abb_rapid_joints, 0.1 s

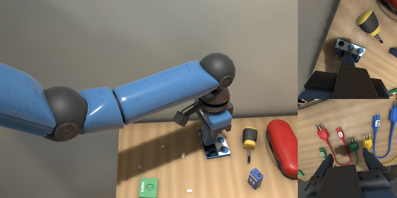R joints -30 28 76 0 -104 30, 530 44 64, 0 0 -100, 0 -100 0, 94. L joints 26 34 57 0 -91 -3, 576 462 21, 0 0 -100, 40 -92 0, 0. Torso joints 689. Camera 494 -90 737, -8 69 -72, 100 5 -6
T_ROB_R: MoveAbsJ [-30.0,27.8,75.8,0.0,-103.6,30.0], vmax, fine, tool0;
T_ROB_R: g_MoveTo 94.0;
T_ROB_L: MoveAbsJ [26.5,34.3,57.0,0.0,-91.3,-3.0], vmax, fine, tool0;
T_ROB_L: g_MoveTo 0.0;
Set_torso [689.1];

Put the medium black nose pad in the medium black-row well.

T_ROB_L: MoveAbsJ [26.5,34.4,56.6,0.0,-91.0,-3.0], vmax, fine, tool0;
